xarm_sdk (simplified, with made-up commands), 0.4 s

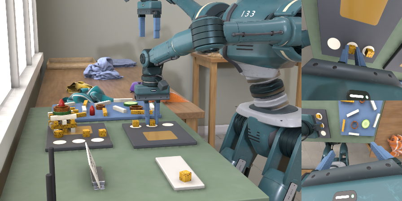R 285 -304 304, 0 0 -100, 0 -100 0, 110. L 378 -98 30, 0 0 -100, 97 -26 0, 19. Base. Camera 999 1126 382, -44 -87 -20, -89 45 0
right.set_servo_cartesian([284.7, -304.1, 303.5, -180.0, 0.0, -0.1])
right.set_gripper_position(850)
left.set_servo_cartesian([377.6, -97.6, 29.6, -179.9, 0.1, 75.0])
left.set_gripper_position(146)
base.move(0.0, 0.0, 0.0)

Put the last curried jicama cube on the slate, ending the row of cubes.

right.set_servo_cartesian([284.6, -304.2, 303.6, -180.0, 0.0, 0.0])
left.set_gripper_position(247)
base.move(-0.2, 0.2, 0.0)
